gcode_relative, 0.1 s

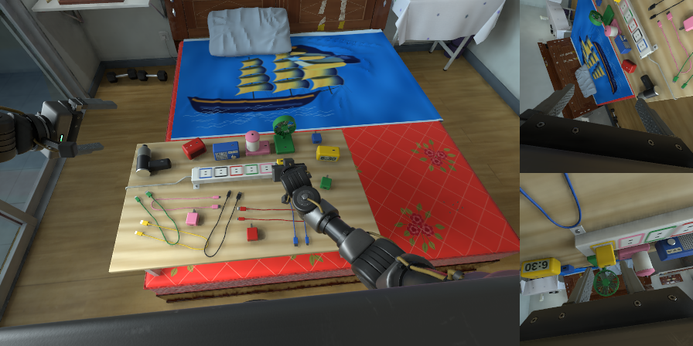R 640 -144 853, 75 0 -66, 0 100 0, 47. L 573 328 1173, 66 -43 -62, -35 55 -76, 110. Base. Head -5 57. Camera 120 -6 1613, 55 -5 -84, -9 -100 0

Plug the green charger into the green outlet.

T1 G91 G1 X-1.2 Y0.4 Z2.0
